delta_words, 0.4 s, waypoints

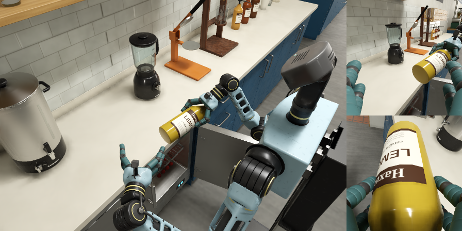R 83 751 784, -72 57 -39, -63 -29 72, 72, tips 19 -42 131, 19 46 131, -19 44 131, -19 -41 131. L -99 646 508, 5 7 100, 100 3 -5, 112, tips 19 66 131, 19 -66 131, -19 -66 131, -19 66 131. Camera 1871, 0 69 73, 100 0 0

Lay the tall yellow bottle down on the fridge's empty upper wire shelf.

R right 2 down 103 tipnear 1 tipleft 1 close 15t500531493i501453488m501454489r501545486 L right 1 down 105 tipaway 0
